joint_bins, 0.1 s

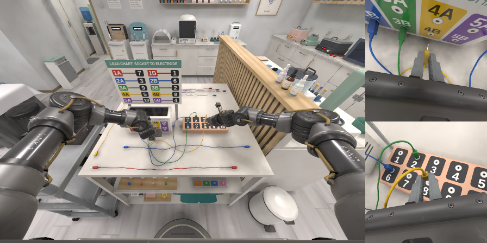R joints 78 31 -107 76 -17 -15 -83, 735 -170 105, 64 37 -67, 50 -86 0, 12. L joints 86 20 -124 87 -40 -32 -26, 647 181 49, 55 0 -84, 1 -100 0, 12. Torso joints 854. Base. Head 0 45. Camera 132 0 692, 71 0 -71, 0 -100 0

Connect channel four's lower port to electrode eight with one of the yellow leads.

128 128 128 128 129 127 128 0 128 128 128 128 128 128 128 0 128 128 128 128 128 128
